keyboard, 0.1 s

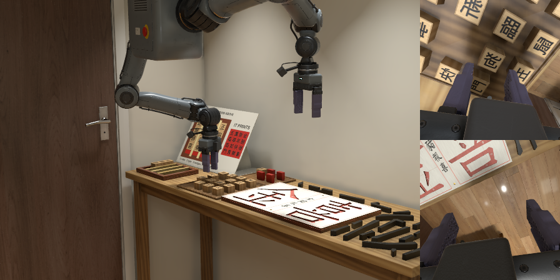R 306 310 2053, 0 100 0, 41 0 -91, 94. L -9 610 2556, 0 100 0, -59 0 -81, 44. Base. Camera 692, 0 19 98, 100 2 0

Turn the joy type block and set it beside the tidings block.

L> d15 s19 e4
